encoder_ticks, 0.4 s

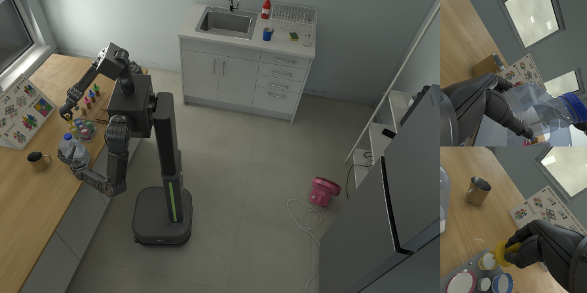R joints 80 54 -108 106 41 -43 63, 535 -202 178, 0 0 -100, 97 25 0, 5, tips 13 27 104, 21 45 105, 6 45 105, -9 36 47, -18 35 43. L joints 7 24 -42 84 0 19 129, 486 19 152, 19 -97 18, -96 -15 22, 81, tips 12 9 104, 18 -87 105, 3 -88 106, -10 -88 102, -23 -86 87. Torso joints 924. Base. Camera -336 1173 1611, -4 -64 -77, -100 0 5
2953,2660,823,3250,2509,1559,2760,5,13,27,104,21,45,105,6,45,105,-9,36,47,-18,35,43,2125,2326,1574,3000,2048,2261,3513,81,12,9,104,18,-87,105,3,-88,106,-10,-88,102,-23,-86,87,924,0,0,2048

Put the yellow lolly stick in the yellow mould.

2907,2650,830,3228,2442,1580,2796,0,15,38,101,19,38,103,5,40,103,-9,36,47,-18,35,43,2124,2326,1573,3001,2049,2260,3513,81,12,9,104,18,-88,105,3,-88,106,-10,-88,102,-24,-87,86,924,0,0,2048
